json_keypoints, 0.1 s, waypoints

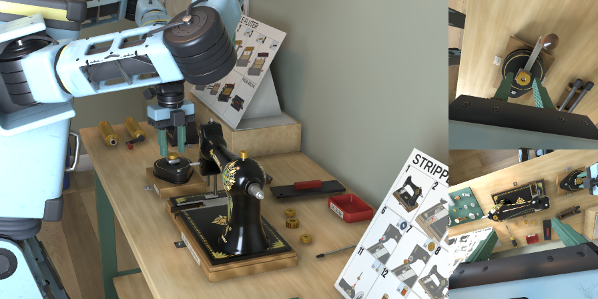R 383 -199 410, 0 0 -100, 0 100 0, 110. L 348 109 92, 0 0 -100, 97 25 0, 40. Base. Camera 0 -1461 696, 28 89 -35, 95 -30 0
{"right": {"points": [382.4, -199.8, 529.9, 382.7, -264.5, 409.7, 382.6, -134.5, 410.1]}, "left": {"points": [347.6, 108.0, 212.3, 376.9, 116.1, 92.4, 318.6, 101.0, 92.3]}, "base": [0.0, 0.0, 0.000]}

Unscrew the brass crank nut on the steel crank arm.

{"right": {"points": [382.3, -199.8, 529.9, 382.6, -264.4, 409.7, 382.5, -134.4, 410.1]}, "left": {"points": [347.5, 107.3, 203.8, 376.8, 115.1, 83.8, 318.5, 100.4, 83.7]}, "base": [-0.1, 0.1, 0.000]}
